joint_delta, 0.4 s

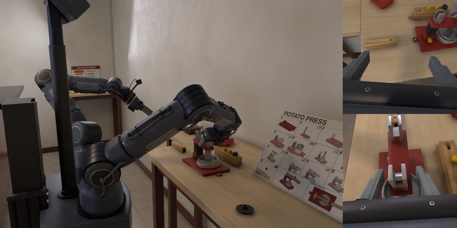R joints 10 50 33 77 7 52 97, 558 21 114, -1 77 -64, 100 0 -1, 54. L joints -48 -34 -36 131 127 -37 20, 386 267 219, 75 -16 -65, -21 -98 0, 101. Torso joints 521. Base. Camera -74 -1075 500, 38 90 -20, 92 -39 -2

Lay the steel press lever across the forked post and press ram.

R502492500500501508502500 L500500501500500500500500 B500500500
